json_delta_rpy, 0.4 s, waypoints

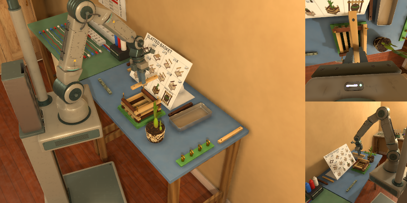R 441 72 211, 6 -19 -98, 29 -94 20, 18. Base. Camera 55 -1263 1298, 24 71 -66, 94 -33 -2

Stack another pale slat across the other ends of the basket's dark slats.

{"arm": {"position": {"x": -48.9, "y": 53.2, "z": -41.7}, "rotation": {"roll": 0.3, "pitch": 0.4, "yaw": -0.3}, "grip": 0.00}, "base": {"forward": -0.1, "left": 0.0, "turn_left": 0.0}}
